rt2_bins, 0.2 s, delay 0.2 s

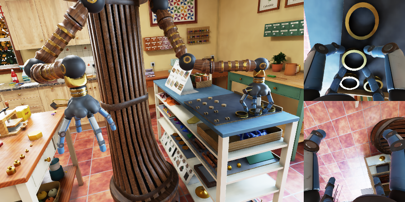R 376 -508 154, 0 0 -100, 0 100 0, 195, tips 0 -110 179, 109 0 179, 0 109 179, -109 0 179. L 681 429 29, 0 0 -100, -90 -44 0, 78, tips 0 49 179, 49 0 179, 0 -49 179, -49 0 179. Base. Camera 1030 -733 505, -71 62 -33, 68 73 -9

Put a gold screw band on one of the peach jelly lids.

0 128 128 128 128 128 128 0 128 128 128 128 128 128 128 128 128 128 128 128 128 128 128 128 128 128 167 128 128 128 128 128 128 128 128 128 128 128 128 128 128 128
